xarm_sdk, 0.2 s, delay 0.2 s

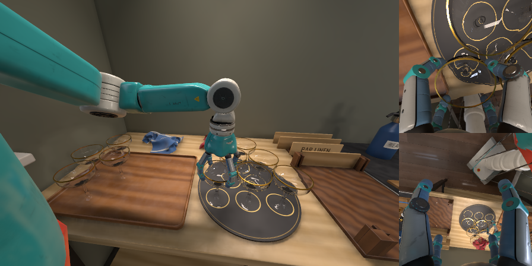R 318 -162 439, 0 0 -100, 0 100 0, 126, tips 0 -73 123, 72 0 123, 0 72 123, -72 0 123. L 405 222 118, 0 0 -100, 91 -41 0, 84, tips 0 49 123, 49 0 124, 0 -48 123, -48 0 123. Head 42 25. Camera 145 62 380, 67 61 -42, 67 -74 0
right.set_servo_cartesian([318.1, -161.7, 438.7, -179.9, 0.1, 179.9])
right.set_gripper_position(850)
right.move_thumb(0.0, -72.6, 123.2)
right.move_index(72.4, 0.0, 123.3)
right.move_middle(0.0, 72.4, 123.3)
right.move_ring(-72.4, 0.0, 123.3)
left.set_servo_cartesian([404.8, 221.6, 117.7, 179.8, -0.2, 66.1])
left.set_gripper_position(566)
left.move_thumb(0.0, 49.0, 123.4)
left.move_index(48.8, 0.0, 123.6)
left.move_middle(0.0, -48.4, 123.4)
left.move_ring(-48.3, 0.0, 123.4)
head.move(41.9, 25.0)

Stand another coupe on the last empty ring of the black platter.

right.set_servo_cartesian([318.0, -161.6, 438.8, -179.8, 0.1, 180.0])
right.move_ring(-72.3, 0.0, 123.3)
left.set_servo_cartesian([404.2, 221.7, 115.5, 179.8, -0.2, 66.0])
left.set_gripper_position(620)
left.move_thumb(0.0, 53.3, 123.4)
left.move_index(53.0, 0.0, 123.8)
left.move_middle(0.0, -53.1, 123.6)
left.move_ring(-52.9, 0.0, 123.6)
